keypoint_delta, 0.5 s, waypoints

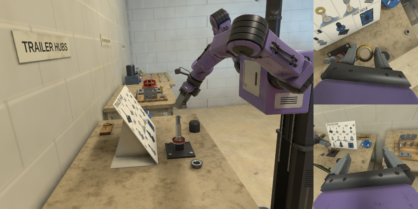R 274 143 1450, -89 30 -35, -37 -1 93, 94. L 97 272 986, -45 84 32, 58 0 81, 52. Base. Camera 461, -2 26 96, 100 7 0

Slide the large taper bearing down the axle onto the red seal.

R500500499500500501500500501 L472495389483502482506502494 B500500500
